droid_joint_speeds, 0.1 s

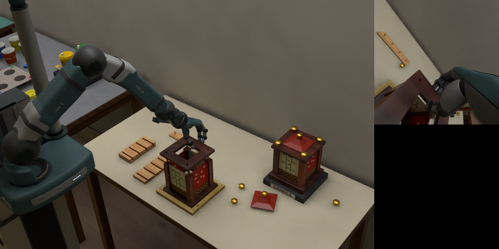R joints -74 45 101 -6 -20, 226 595 212, 22 2 -97, 0 100 2, 31, tips 15 24 124, 24 70 125, 5 70 125. Torso joints 753. Base. Camera 1270 -422 1361, -59 55 -59, 72 70 -7

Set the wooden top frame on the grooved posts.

[0.00, 0.04, -0.02, -0.02, 0.00, 0.83, 0.000, 0.000, 0.000, 0.000, 0.000, 0.000, 0.000, 0.000, 0.000, 0.000, 0.000, 0.000, 0.00]
